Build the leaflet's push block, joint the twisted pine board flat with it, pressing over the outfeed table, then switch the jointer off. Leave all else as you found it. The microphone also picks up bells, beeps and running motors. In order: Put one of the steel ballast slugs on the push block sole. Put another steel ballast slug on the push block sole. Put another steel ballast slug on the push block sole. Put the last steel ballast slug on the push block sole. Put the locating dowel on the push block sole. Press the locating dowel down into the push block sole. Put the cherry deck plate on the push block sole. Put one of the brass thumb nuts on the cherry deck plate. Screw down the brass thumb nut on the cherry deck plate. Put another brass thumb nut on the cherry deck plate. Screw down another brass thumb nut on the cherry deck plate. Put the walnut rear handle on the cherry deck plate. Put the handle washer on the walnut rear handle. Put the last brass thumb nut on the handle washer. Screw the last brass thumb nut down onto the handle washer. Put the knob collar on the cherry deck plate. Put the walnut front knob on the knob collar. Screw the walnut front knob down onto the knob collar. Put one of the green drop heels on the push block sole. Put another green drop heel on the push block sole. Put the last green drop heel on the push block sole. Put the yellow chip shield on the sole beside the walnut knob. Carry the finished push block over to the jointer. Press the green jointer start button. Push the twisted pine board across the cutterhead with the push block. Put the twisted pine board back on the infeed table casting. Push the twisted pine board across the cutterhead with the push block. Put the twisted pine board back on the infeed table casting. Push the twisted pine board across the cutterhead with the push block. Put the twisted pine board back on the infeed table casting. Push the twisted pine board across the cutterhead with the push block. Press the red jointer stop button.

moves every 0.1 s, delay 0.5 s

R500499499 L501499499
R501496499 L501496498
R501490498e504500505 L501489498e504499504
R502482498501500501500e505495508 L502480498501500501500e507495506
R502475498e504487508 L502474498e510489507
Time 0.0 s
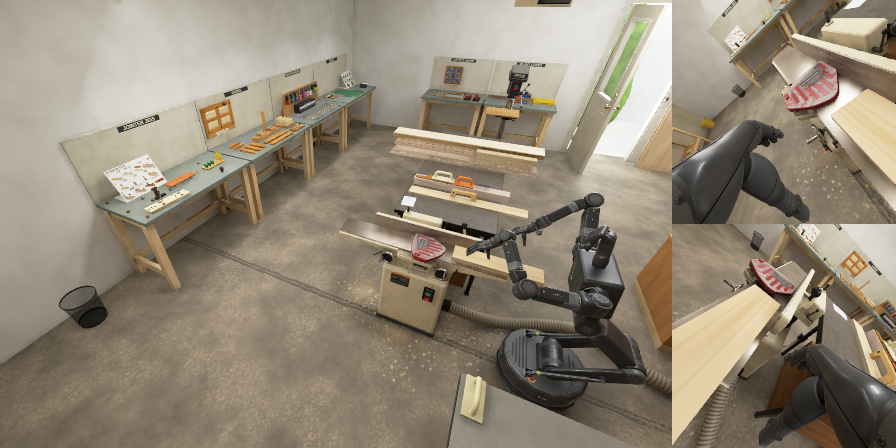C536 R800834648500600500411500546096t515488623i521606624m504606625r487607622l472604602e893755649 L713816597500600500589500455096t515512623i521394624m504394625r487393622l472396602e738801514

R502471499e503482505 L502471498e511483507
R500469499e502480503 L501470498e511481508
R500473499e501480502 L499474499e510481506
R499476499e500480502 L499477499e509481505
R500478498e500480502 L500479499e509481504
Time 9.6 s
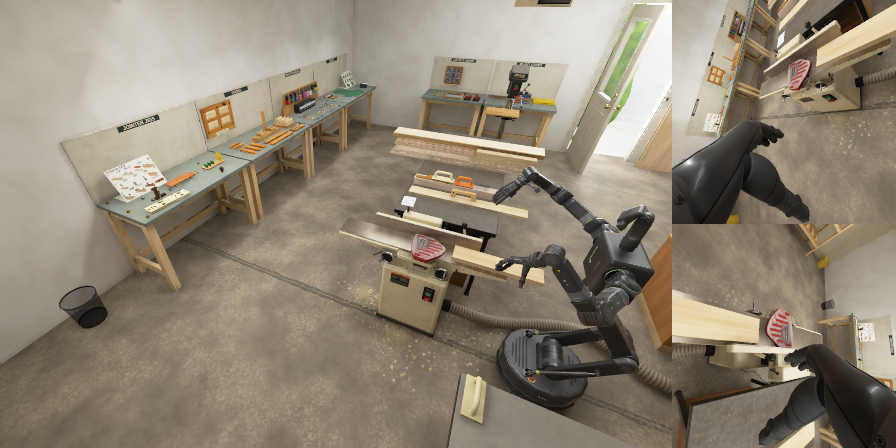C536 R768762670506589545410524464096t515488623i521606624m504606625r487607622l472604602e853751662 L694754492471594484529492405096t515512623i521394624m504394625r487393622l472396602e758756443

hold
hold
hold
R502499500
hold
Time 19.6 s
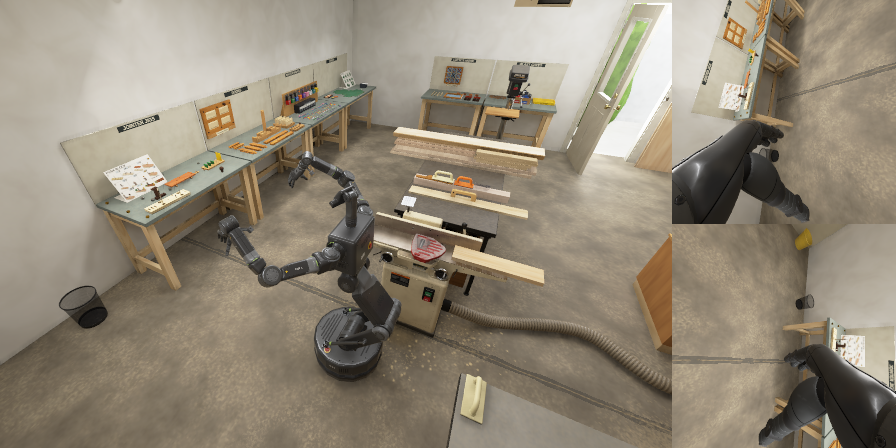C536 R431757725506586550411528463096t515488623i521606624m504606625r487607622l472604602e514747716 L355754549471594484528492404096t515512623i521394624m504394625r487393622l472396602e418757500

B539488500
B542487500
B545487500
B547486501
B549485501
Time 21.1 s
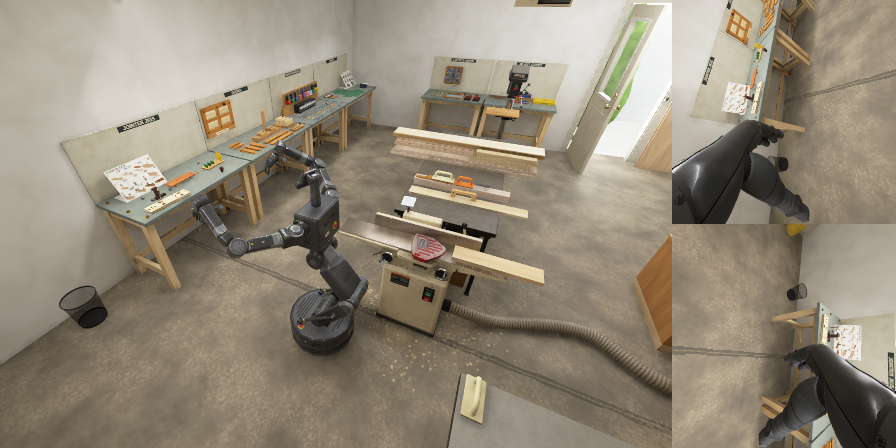C536 R377758778506586550411528463096t515488623i521606624m504606625r487607622l472604602e463747766 L301754602471594484528492404096t515512623i521394624m504394625r487393622l472396602e367757550

B564481501
B565480500
B567480500
B567480500
B566480501
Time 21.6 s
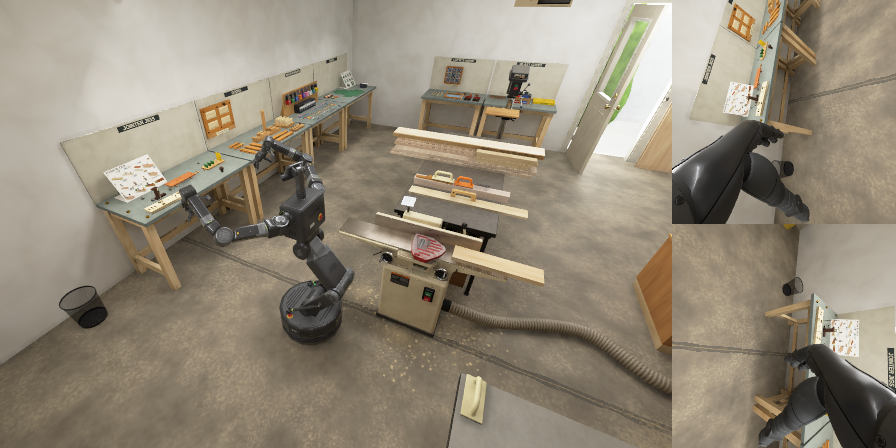C536 R353757802506586550411528463096t515488623i521606624m504606625r487607622l472604602e438747790 L277754625471594484528492404096t515512623i521394624m504394625r487393622l472396602e343757573

B568479501
B569479500
B568480500
B567480500
B567480501
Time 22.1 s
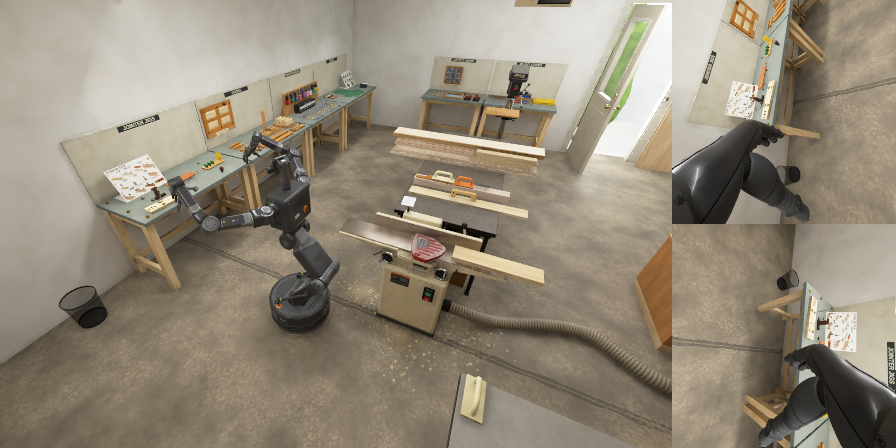C536 R326758828506586550411528463096t515488623i521606624m504606625r487607622l472604602e411747816 L250754651471594484528492404096t515512623i521394624m504394625r487393622l472396602e316757599

B568480501
B567480500
B566480500
B566480500
B566480501
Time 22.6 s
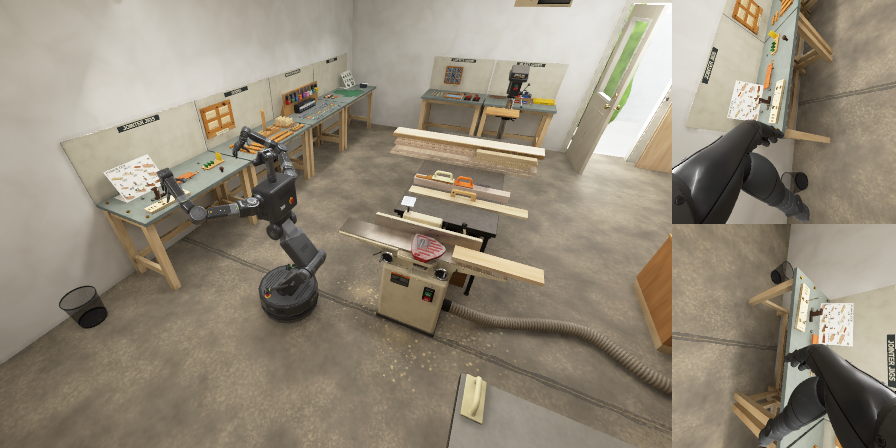C536 R298758854506586550412528463096t515488623i521606624m504606625r487607622l472604602e384747842 L223754678471594484528492404096t515512623i521394624m504394625r487393622l472396602e289757626

B563481500
B564481500
B562481500
B561481501
B559482501
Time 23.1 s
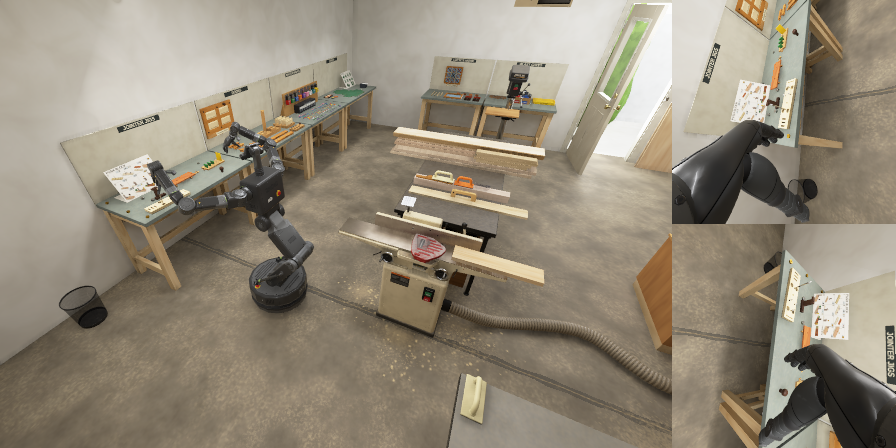C536 R271758880506586550412528463096t515488623i521606624m504606625r487607622l472604602e357747869 L196754704471594484528492404096t515512623i521394624m504394625r487393622l472396602e262757652

B558483500
B556483500
B555484500
B554484500
B551485500
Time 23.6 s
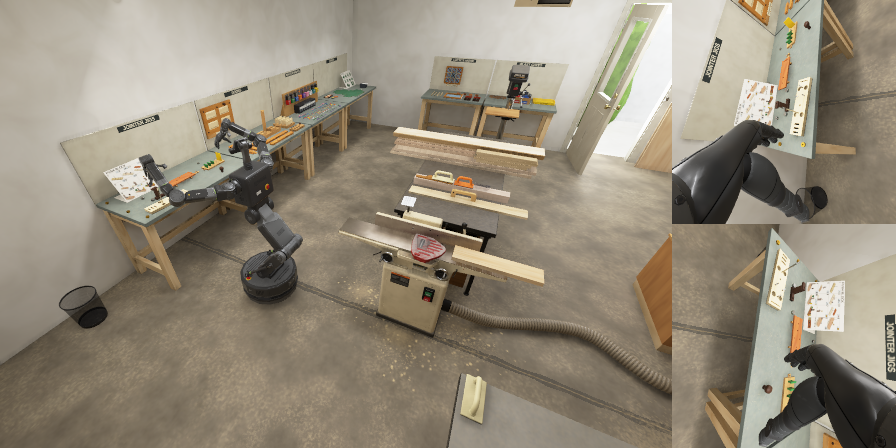C536 R246758905506586550412528462096t515488623i521606624m504606625r487607622l472604602e331747894 L171754728471594484528492404096t515512623i521394624m504394625r487393622l472396602e237757676

B550485501
B548486501
B546486500
B543487500
B541488500
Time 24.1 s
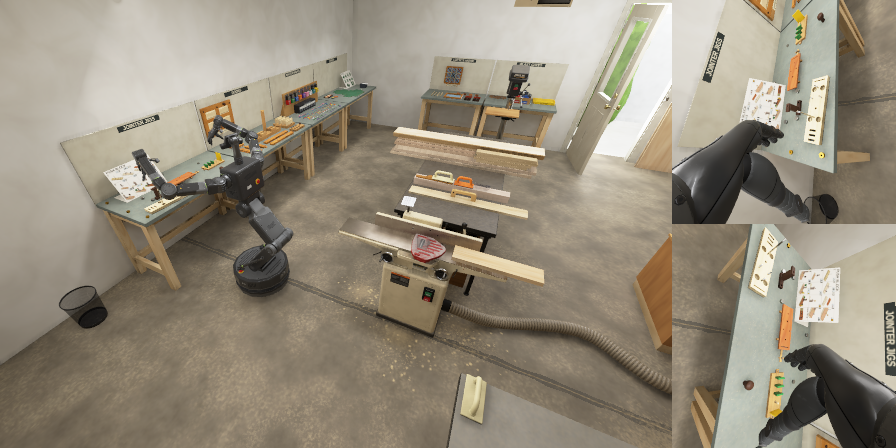C536 R223758926506586550412528462096t515488623i521606624m504606625r487607622l472604602e308747915 L148754750471594484528492404096t515512623i521394624m504394625r487393622l472396602e214757698

B539488500
B537489500
B533490500
B531491500
B529491500
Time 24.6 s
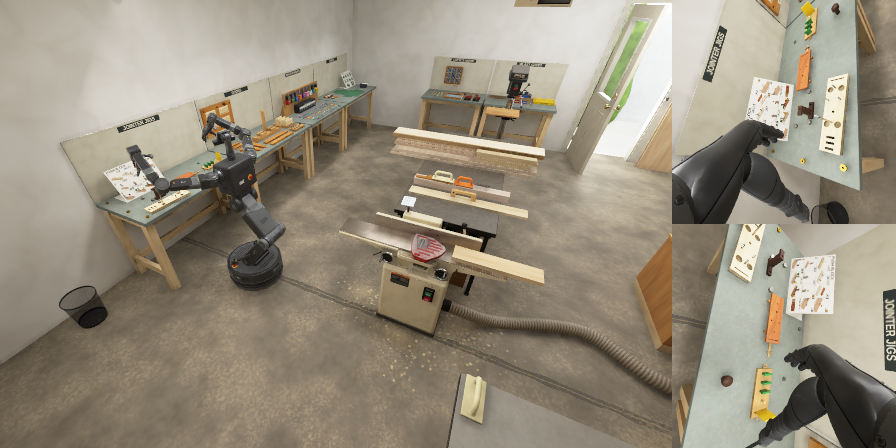C536 R204758944506586550412528462096t515488623i521606624m504606625r487607622l472604602e289747934 L130754768471594483529492405096t515512623i521394624m504394625r487393622l472396602e195757716

B526492500
B523493500
B521494500
B518494501
B515495501
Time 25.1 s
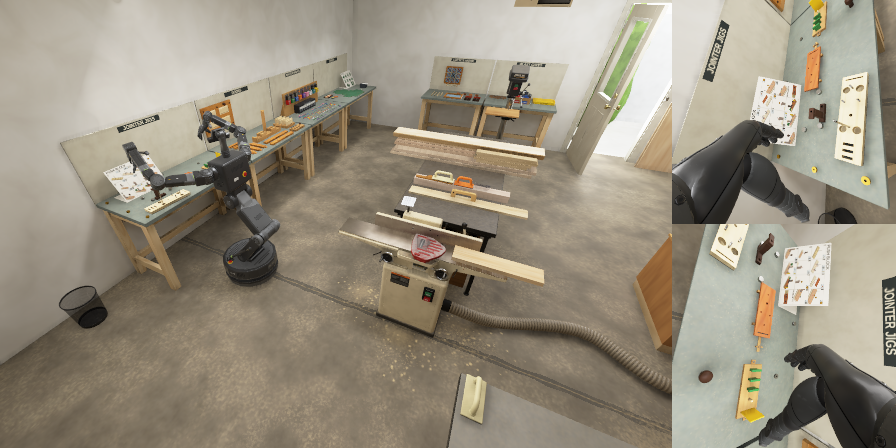C536 R190758958506586550412528462096t515488623i521606624m504606625r487607622l472604602e275747948 L116754781471594483529492404096t515512623i521394624m504394625r487393622l472396602e181757730

B512496500
B510497499
B507498500
B504499500
hold
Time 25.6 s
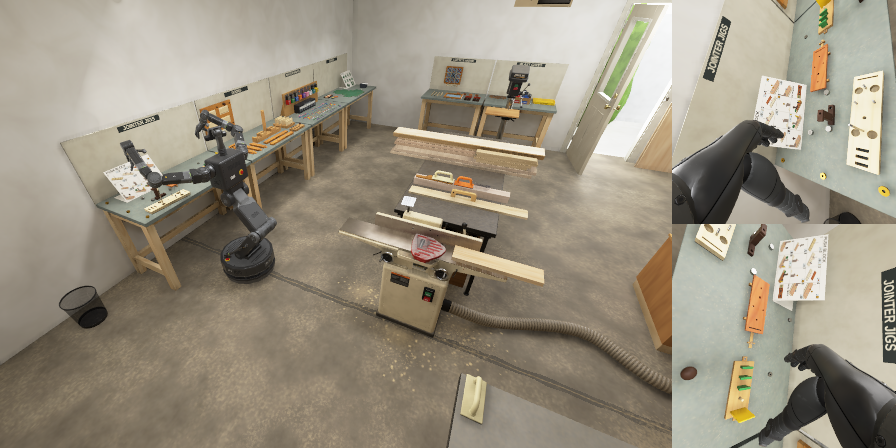C536 R181758966506586550412528462096t515488623i521606624m504606625r487607622l472604602e265747957 L107754789471594483529492405096t515512623i521394624m504394625r487393622l472396602e172757739

hold
hold
Lm500503500
Li498500500m500520498r500513502l500503502
Li496500500m500547483r500540494l502524507
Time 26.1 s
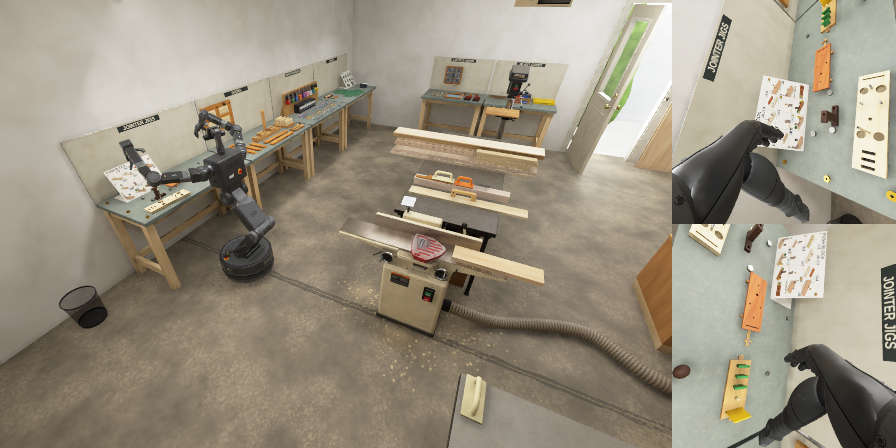C536 R178758969506586550412528462096t515488623i521606624m504606625r487607622l472604602e262747960 L104754792471594483529492405096t515512623i521394624m504394625r487393622l472396602e168757743

Li495500500m502556459r502561468l506556494
Lm502539454r503551450l507561465
Li498500500m502516467r502524453l504538454
Lr501505474l501510464
Ll500499488
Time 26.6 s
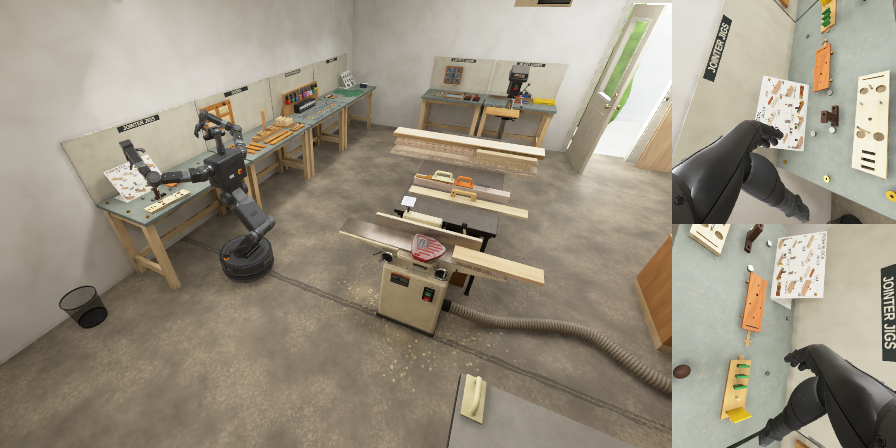C536 R179758969506586550412528462096t515488623i521606624m504606625r487607622l472604602e262747960 L104754792471594484529492405096t515512623i520394624m504407624r487401623l472398603e168757743

Lt500499500i500501500m500500499r500500497l501499495
R507503500499501500500 L500505503501498499500t500494501i500507501
R515509501497503501500 L498514506502496498500t500488501i500511501
R527518502494505501500 L495527511503493496500t500485501i500514501
R537525502491507502500 L492538516504490494500t500487500i500514500
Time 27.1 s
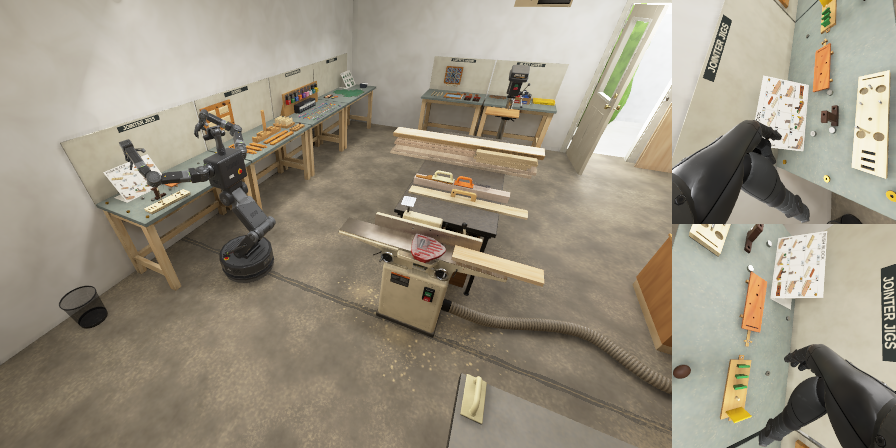C536 R179758969506586550412528462096t515488623i521606624m504606625r487607622l472604602e262747960 L104754792471594484529492405071t515512623i516395624m506457575r490460568l478462563e168757743

R543530502489508502500 L491545520505488492500t500488500i500513500
R544530502489508502500 L491546520506487492500t500486500i500513500
R544530502489508502500 L491547520506487493500t500495500i500503500
R544530502489509502500 L490547518505487493500t501480498i501518498m500500498r500500498l500500498
R545531501489509502500 L490547518505487493500t500499500i500503500m500499500r500500501l500500499e497513504
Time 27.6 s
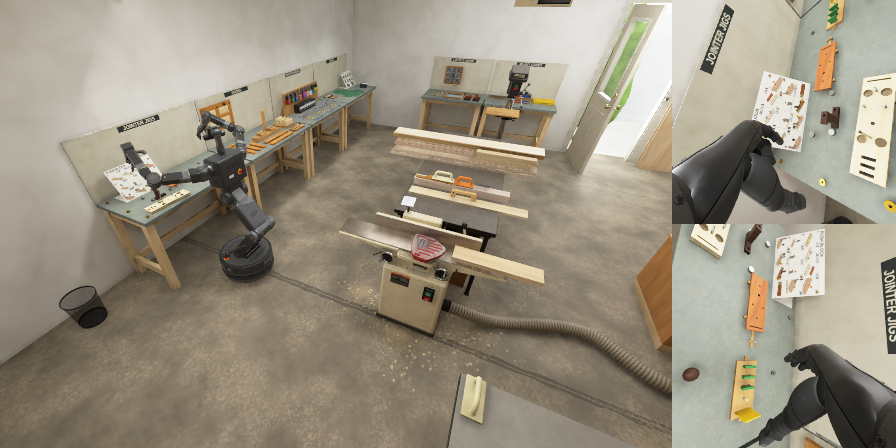C536 R185763969507589545410525465096t515488623i521606624m504606625r487607622l472604602e267750963 L102762795476596485535494407051t515498624i516409625m506457575r490460566l479461560e168759742

R545532501489509503500 L490546519506488493500t499498500i499502500r500500501
R546532502489510504500 L490547519507487494500t499503501m500500501r500500501l500500501
R546531502490510505500 L490549519508487495500
R545531501490510505500 L490549518508486495500
R543531501490510505500 L490548518508487495500
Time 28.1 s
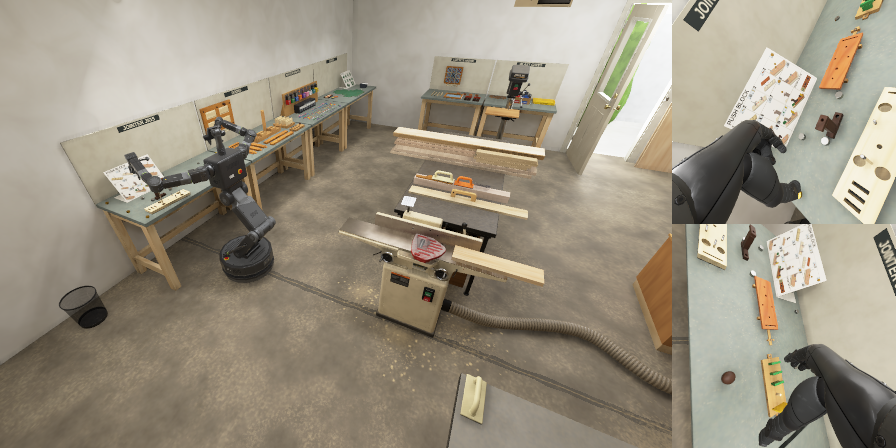C536 R207779969508596526404515475096t515488623i521606624m504606625r487607622l472604602e292762967 L098786805493599490554495416022t516479624i516428625m506457574r490460565l479461559e166768744

R537526501491508504500e545503476 L490547518508487496500
R529520501494506503500e532504480 L490548518508487496500
R516511500496503502500 L490548518508487496500
R506504500498502500500 L489548517508487496500
L491541515507489496500e498517513
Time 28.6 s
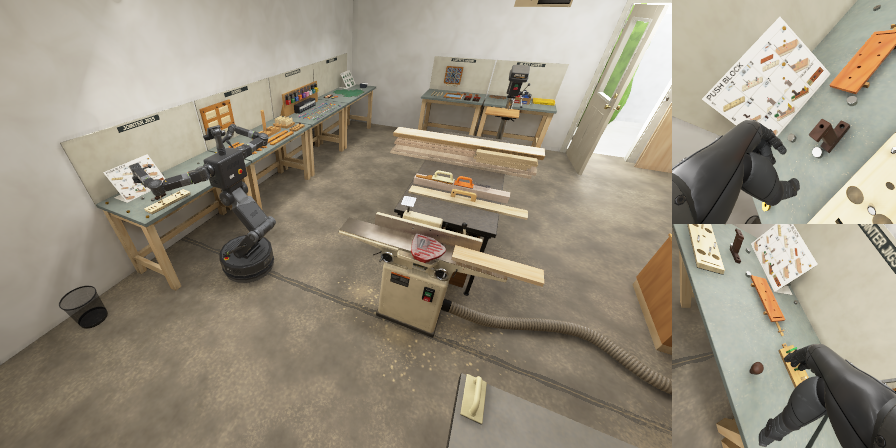C536 R230795969503600508401504490096t515488623i521606624m504606625r487607622l472604602e322768960 L093811816505600502572498430025t515481625i515425625m506456574r490460566l478461560e165776747

R499499500 L493531511506491497500e498511510
L496517506
L499507502
hold
hold
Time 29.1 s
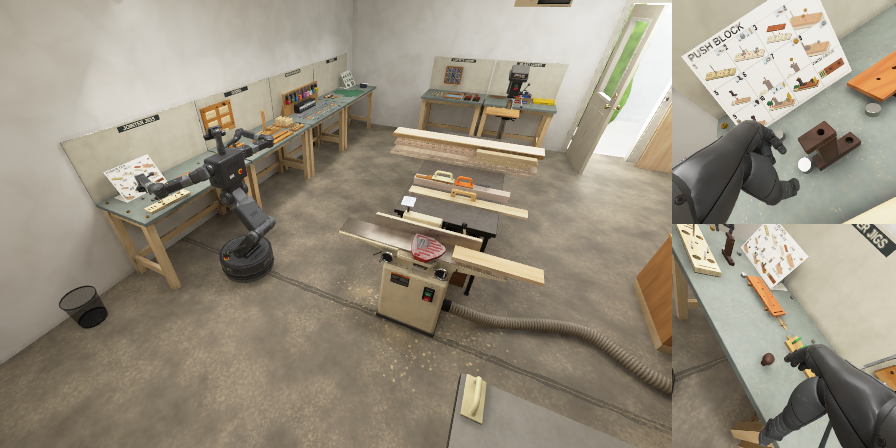C536 R240803968500600500400500498096t515488623i521606624m504606625r487607622l472604602e337769951 L088835825511598517585500448025t515481625i515425625m506456574r490460566l478461560e163787753

hold
hold
hold
R499499499 L499499499
hold
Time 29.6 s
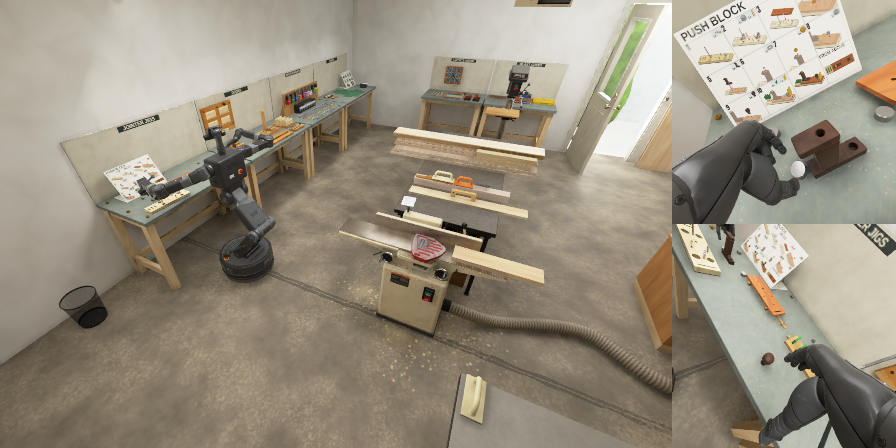C536 R240803968500600500400500498096t515488623i521606624m504606625r487607622l472604602e336769951 L087841828512597522588500453025t515481625i515425625m506456574r490460566l478461560e163790756

R499499499
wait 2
L501504502
L501509504501499500500
L502515505
L501518505
L501518503
L500515501
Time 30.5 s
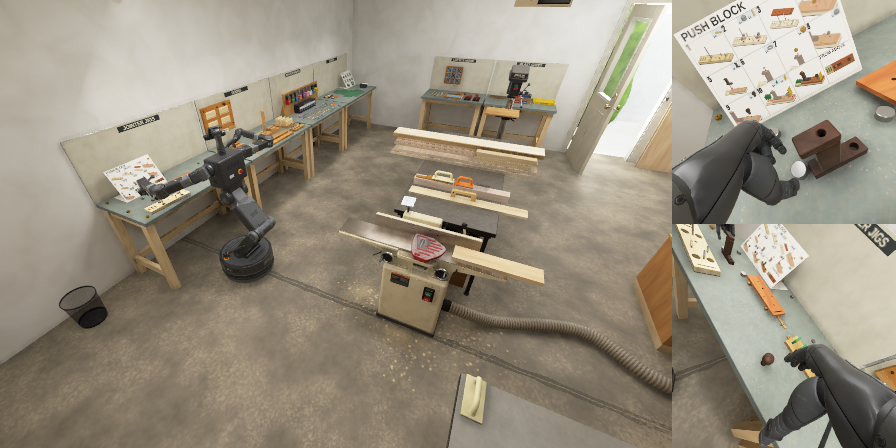C536 R239803968500600500400500498096t515488623i521606624m504606625r487607622l472604602e336769951 L087841828512597521588500453025t515481625i515425625m506456574r490460566l478461560e163790756

L500510500
L500506500
L500503499
hold
hold
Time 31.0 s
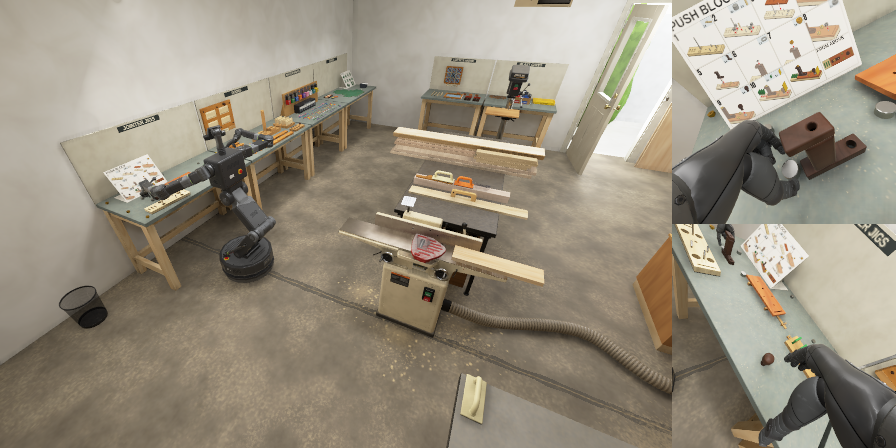C536 R239803968500600500400500498096t515488623i521606624m504606625r487607622l472604602e336769951 L087848830512597522589500454025t515481625i515425625m506456574r490460566l478461560e163793758

Lt500495499i500502500
Lt500493499i500504500
Lt500494500i500504500
Li500504500
Lt500497500i500504500
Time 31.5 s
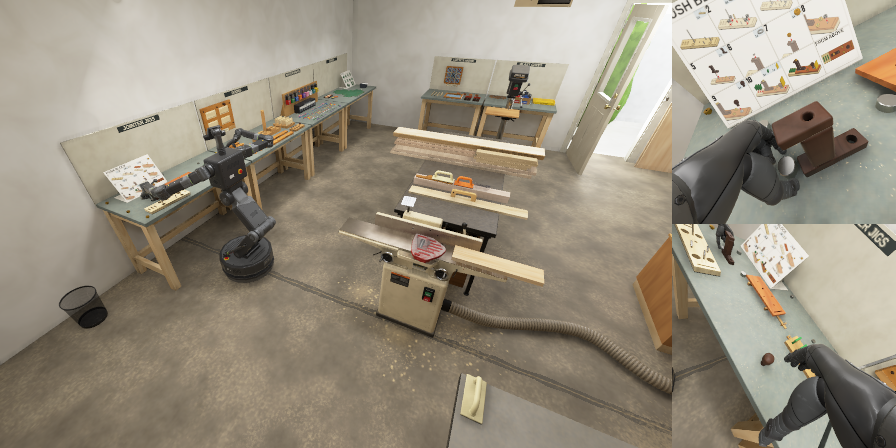C536 R239803968500600500400500498096t515488623i521606624m504606625r487607622l472604602e336769951 L088852831511597522589500454025t515481625i515425625m506456574r490460566l478461560e163795759

Lt500496500i500504500
Lt500496500i500504500
Lt500498499i500502499
Lt501492498i501509498m500500498r500500498l501500498
Lt501485496i502515496m500500497r500500497
Lt501483495i502517495m500500497r500500497l501499497
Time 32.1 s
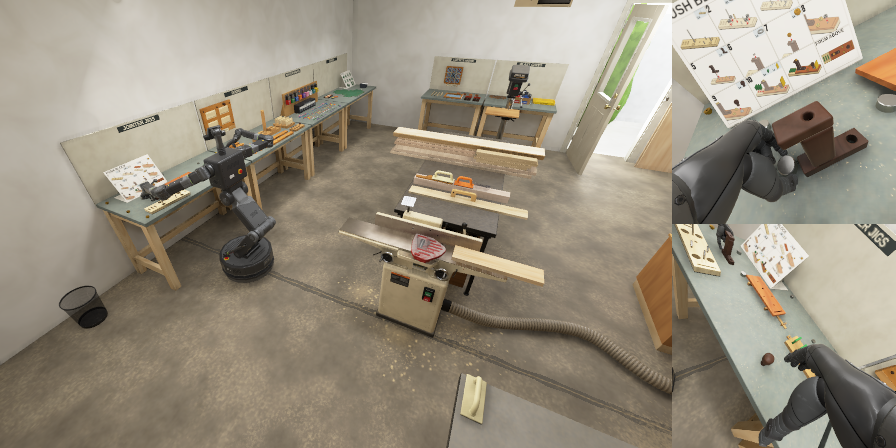C536 R239803968500600500400500498096t515488623i521606624m504606625r487607622l472604602e336769951 L088852830511597522589500454016t515474624i515430625m506457574r490460566l478461560e163795759

Lt501482495i502517495m500500497r500500497
Lt502482495m500500497r500500497l501500497
Li503518495m500500497r500500497l500500498
Lt502481494m500500497r500500497l500500498
Lm500500497r500499497l500500498
Lm500500497l500499498
Li502519494m500500497r500499498l500499498
hold
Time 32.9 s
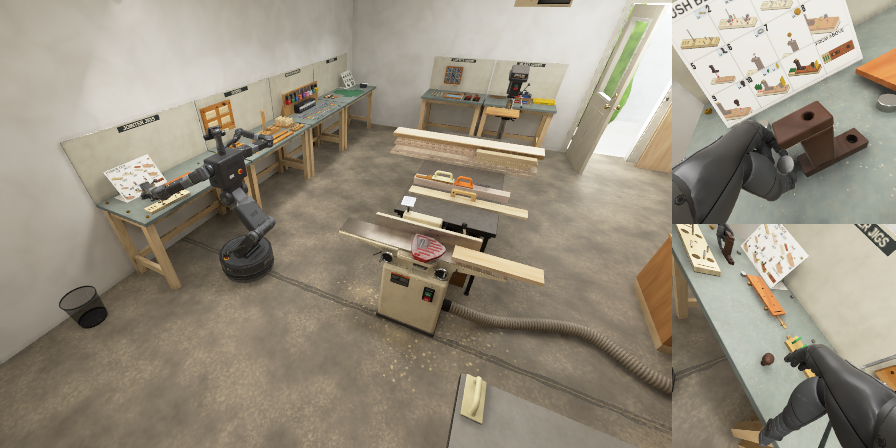C536 R239803968500600500400500498096t515488623i521606624m504606625r487607622l472604602e336769951 L087852830511597522589500454012t515472624i515433625m506456569r490460562l479460555e163795759

L500496499m500499498r500499498l500499498
L500492499
L502487498500502500500
L506485495500505500500m500499499r499498499
L513486490500510500500
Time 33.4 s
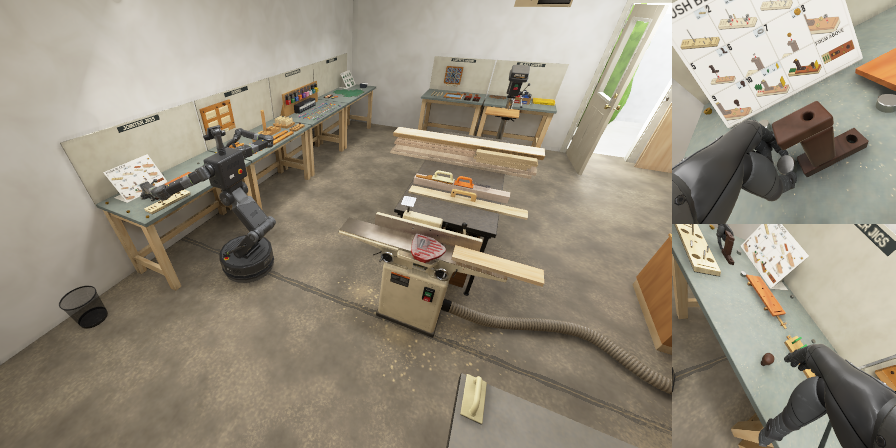C536 R239803968500600500400500498096t515488623i521606624m504606625r487607622l472604602e336769951 L088852830511597522589500454012t515471624i515433625m506456565r490459558l478459552e163795759

L518489484500515500500
L523492481500519500500
L524492480500521500500
L524492481500521499500
L523491481501520499500
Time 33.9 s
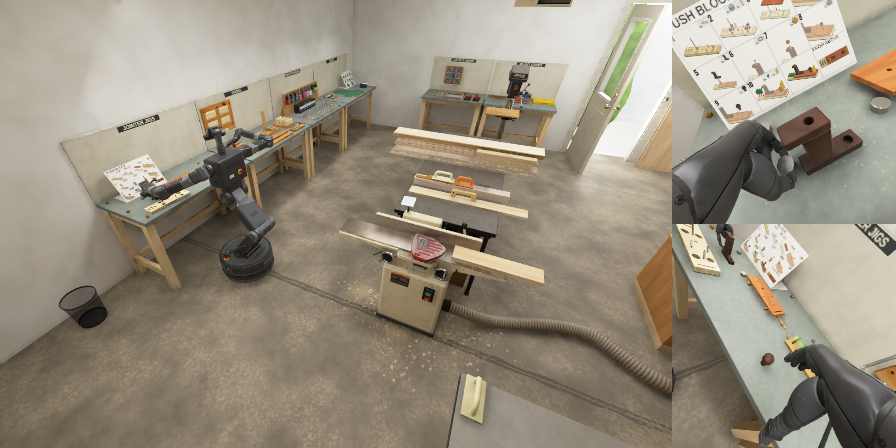C536 R239803968500600500400500498096t515488623i521606624m504606625r487607622l472604602e336769951 L089847829512597522586500450013t515471624i515433625m506455563r490457556l478459551e163793757

L523493481500520499500
L523493481500520500500e508494486
L519494485500516500500e506494489
L514495489500512500500
L507497494
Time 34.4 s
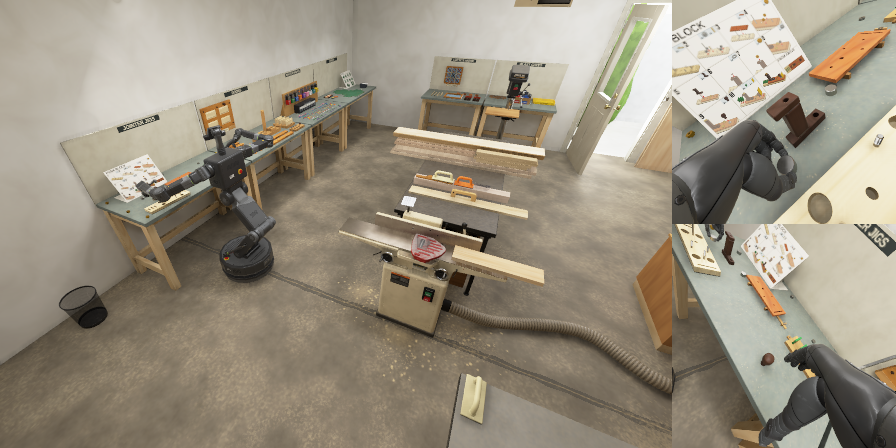C536 R239803968500600500400500498096t515488623i521606624m504606625r487607622l472604602e336769951 L100843820519597516565500424013t515471624i515433625m506455562r489457556l478458551e168792747

hold
L500499500500500499500
hold
L500499500
L501500500
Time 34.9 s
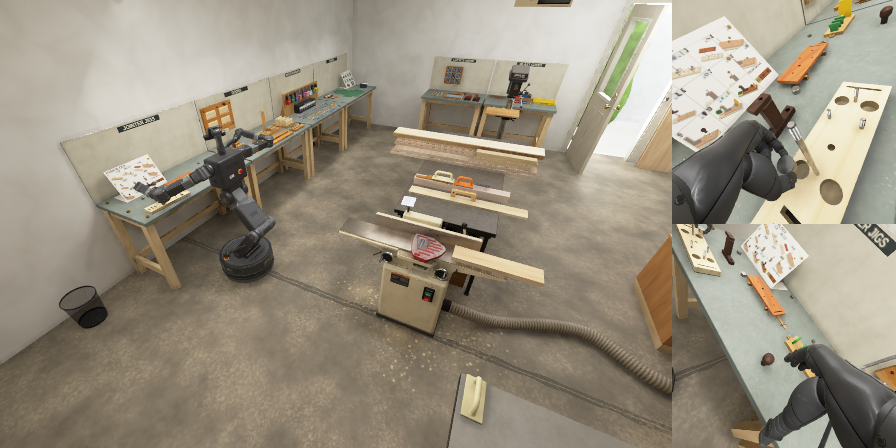C536 R239803968500600500400500498096t515488623i521606624m504606625r487607622l472604602e336769951 L110841812522597511542500409013t515471624i515433625m506455562r489457556l478458551e171790741

L502502501
L503503502
L504504502
L504504502
L504504501
L504503501
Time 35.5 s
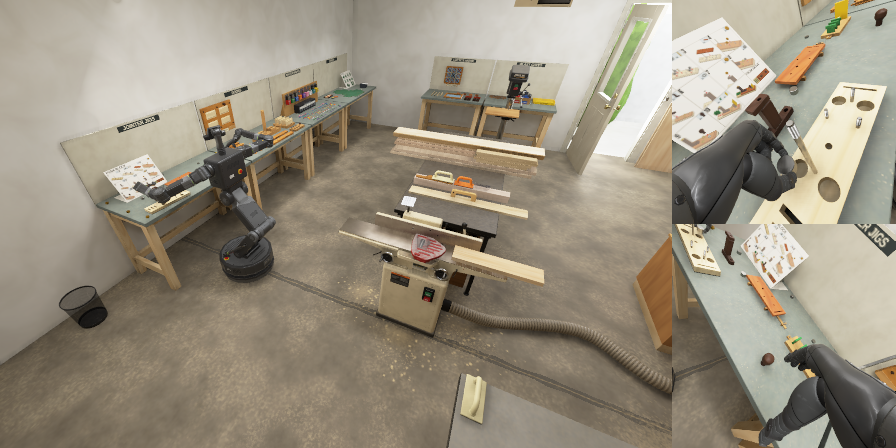C536 R239803968500600500400500498096t515488623i521606624m504606625r487607622l472604602e336769951 L110841812523597511542500409013t515471624i515433625m506455562r489457556l478458551e171790741

L503504501
L501505501
L500505501
L500503500
L500502500
